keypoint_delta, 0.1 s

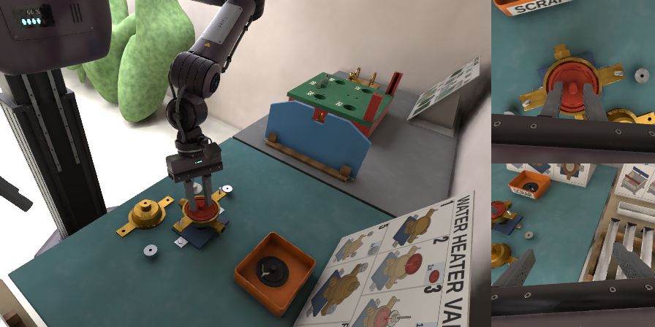R -328 355 254, 77 60 -20, -20 -5 -98, 110. L -52 471 453, 17 94 -29, -85 0 -52, 28. Base. Camera 548, 7 61 79, 99 -11 0

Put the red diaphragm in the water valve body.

R500500500500500500500500500 L499484503492500496508501507 B500500500
